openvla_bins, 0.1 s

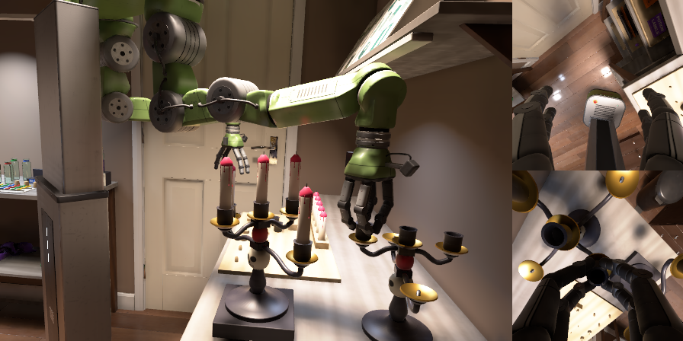R 205 104 672, -5 99 16, -80 6 -59, 5, tips 19 -11 146, 18 10 146, -18 11 146, -18 -10 146. L -104 -9 1501, -4 98 17, 77 14 -62, 126, tips 18 74 147, 18 -74 147, -18 -74 147, -18 74 147. Base. Camera 1217, 4 -98 -17

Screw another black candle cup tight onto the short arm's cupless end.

128 128 128 128 128 128 20 128 127 128 128 128 128 128 129 128 128 127 128 128 128 128 128 128 128 255 128 128 128 128 128 128 128 128 128 128 128 128 128 128 128
